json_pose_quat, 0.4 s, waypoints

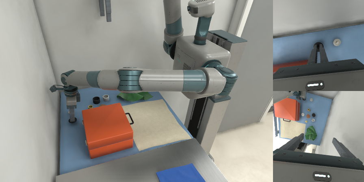R 504 -279 513, 0 0 -100, 9 -100 0, 128. L 775 -37 33, 14 0 -99, 0 -100 0, 11. Base. Camera 673 789 749, -26 -78 -57, -95 31 2
{"right": {"position": [0.504, -0.279, 0.513], "rotation": [0.000, -0.999, -0.043, 0.000], "gripper": 0.128}, "left": {"position": [0.775, -0.037, 0.033], "rotation": [0.000, -0.998, -0.001, -0.069], "gripper": 0.011}, "base": [0.000, 0.000, 0.000]}

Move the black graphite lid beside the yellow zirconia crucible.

{"right": {"position": [0.503, -0.279, 0.514]}, "left": {"position": [0.732, -0.086, 0.043], "gripper": 0.008}}
